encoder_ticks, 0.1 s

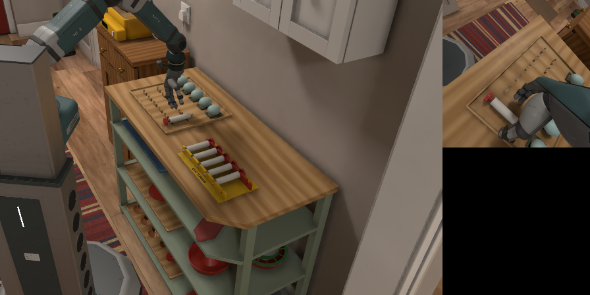R joints 41 50 87 43 -77, 442 -369 82, -49 -35 -80, 64 47 -60, 66, tips 15 6 124, 21 87 125, 4 87 125. Torso joints 633. Base. Camera -1063 -580 976, 81 2 -59, 6 -100 6
2513,2616,3039,2536,1171,66,15,6,124,21,87,125,4,87,125,633,0,0,2048

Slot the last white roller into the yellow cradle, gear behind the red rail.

2513,2620,3040,2531,1170,66,15,6,124,21,87,125,4,87,125,633,0,0,2048
